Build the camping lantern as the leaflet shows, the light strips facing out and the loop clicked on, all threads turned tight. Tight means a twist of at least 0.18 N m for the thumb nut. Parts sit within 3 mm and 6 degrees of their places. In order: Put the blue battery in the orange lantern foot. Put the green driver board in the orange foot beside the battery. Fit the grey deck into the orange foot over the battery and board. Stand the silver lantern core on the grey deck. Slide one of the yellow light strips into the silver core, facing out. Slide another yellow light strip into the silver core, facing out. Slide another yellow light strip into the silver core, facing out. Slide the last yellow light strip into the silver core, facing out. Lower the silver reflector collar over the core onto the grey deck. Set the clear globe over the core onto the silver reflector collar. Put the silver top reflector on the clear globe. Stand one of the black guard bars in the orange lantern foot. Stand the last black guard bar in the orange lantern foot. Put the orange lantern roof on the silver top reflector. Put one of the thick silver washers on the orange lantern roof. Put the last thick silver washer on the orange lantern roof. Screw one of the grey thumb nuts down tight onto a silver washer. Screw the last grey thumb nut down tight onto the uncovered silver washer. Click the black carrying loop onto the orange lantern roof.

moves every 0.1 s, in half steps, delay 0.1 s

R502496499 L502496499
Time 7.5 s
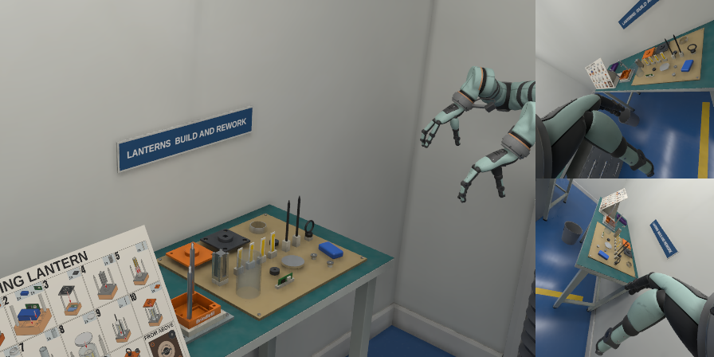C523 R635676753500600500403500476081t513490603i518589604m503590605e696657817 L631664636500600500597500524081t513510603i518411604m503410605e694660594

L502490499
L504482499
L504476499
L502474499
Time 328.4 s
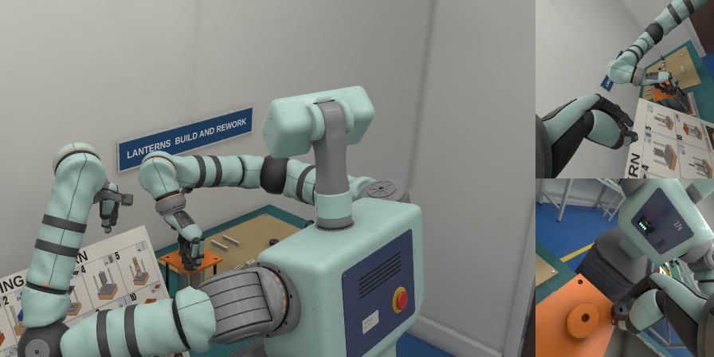C523 R471695601500600501568500427010t510523604i513554605m506538553e516661648 L436657565501599517495517402009t513471605i518450605m504450606e425680500

Rt509530487
hold
hold
R503496499499512502500
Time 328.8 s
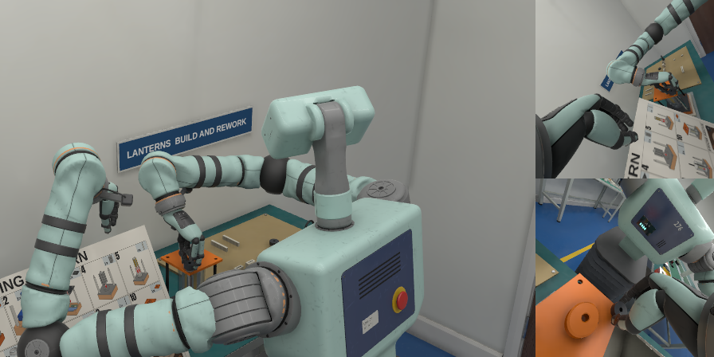C523 R471695600500600501568500427010t511523604i513554605m506538553e516661648 L436657565501598517495517402009t513471605i518450605m504450606e425680500

R503496499499524502500
R504496502500528500500
R504496502500528500500
R503496499500528500500
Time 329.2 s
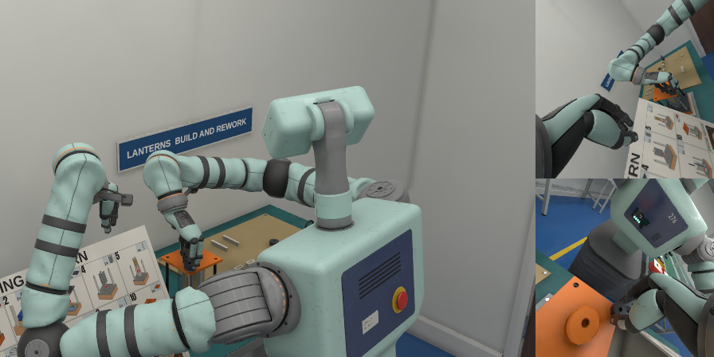C523 R471695600500600501555501417010t511523604i513554605m506538553e519666650 L436657565501598517495517402009t513471605i518450605m504450606e425680500

R503498499500528500500
R502496501500528500500
R503496499499528502500
R503498499499528502500t510530486i505472486
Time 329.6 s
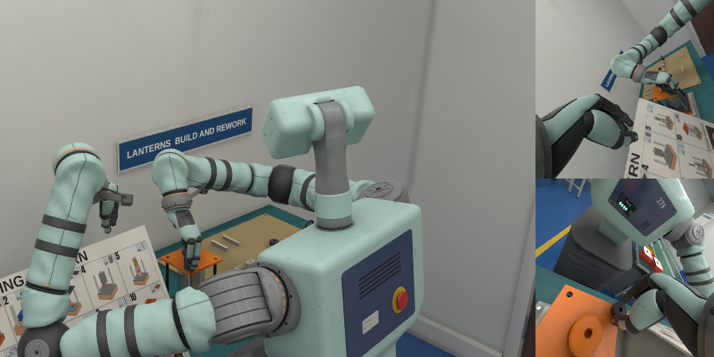C523 R471695600500600501536501407010t510523604i513554605m506538553e522671652 L436657565501598517495517402009t513471605i518450605m504450606e425680500

R502496501500528500500
R503496499500528500500
R503496499500526500500
R502496501500516500500
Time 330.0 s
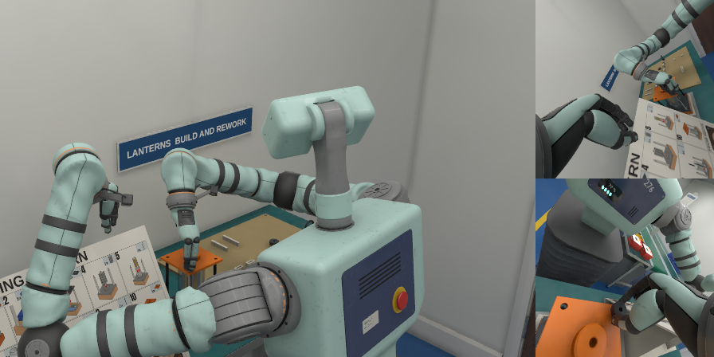C523 R471695600500600501517501401010t510523604i514554605m506538553e525675653 L436657565501598517495517402009t513471605i518450605m504450606e425680500

hold
Rt512530486
hold
hold
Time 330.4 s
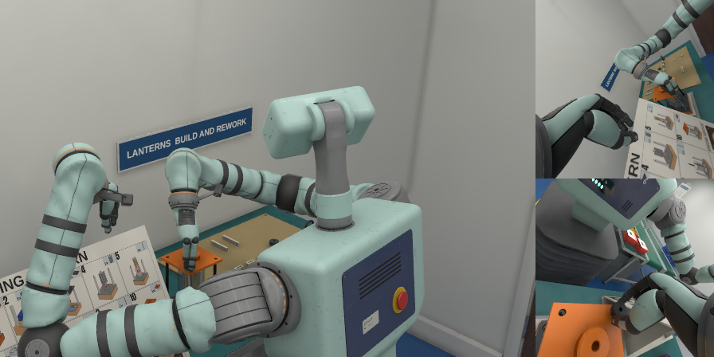C523 R471695600500600501512500401010t510523604i514554605m506538553e526676654 L436657565501598517495517402009t513471605i518450605m504450606e425680500

Rt506516495i501485495
Rt499500500i500499500
Rt499499500i500501500
Rt500499500i500501500
